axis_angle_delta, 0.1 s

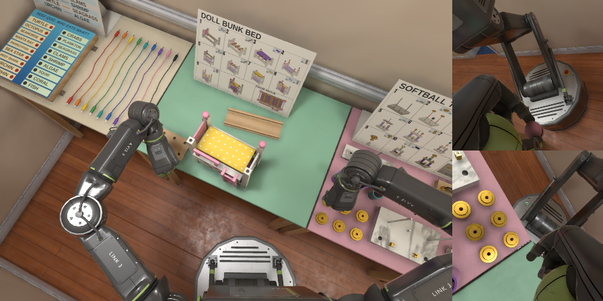R 371 -239 954, 42 -1 -91, -91 1 -42, 40, tips 15 9 124, 15 85 126, 6 44 74, -10 40 66, -21 39 60. L 443 293 915, 0 0 -100, 94 35 1, 8, tips 16 -30 124, 16 -60 126, 7 -45 63, -10 -43 55, -22 -42 51. Base. Camera 209 85 1829, 31 1 -95, 1 -100 -1

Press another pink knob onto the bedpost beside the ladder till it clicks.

right position: 0.0 0.0 0.0; rotation: 1.00 -0.03 0.07 0.1; gripper: 4.0; thumb: 0.0 0.0 0.0; index: 0.0 0.0 0.0; middle: 0.0 0.0 0.0; ring: 0.0 0.0 -0.1; little: 0.0 0.0 0.0
left position: -1.2 -1.8 1.1; rotation: 0.00 0.04 -1.00 13.5; gripper: 0.0; thumb: 0.2 -1.7 -0.5; index: 0.3 1.7 -0.7; middle: 0.0 0.0 0.0; ring: 0.0 0.0 0.0; little: 0.0 0.0 0.0
base: 0.0 0.0 0.0
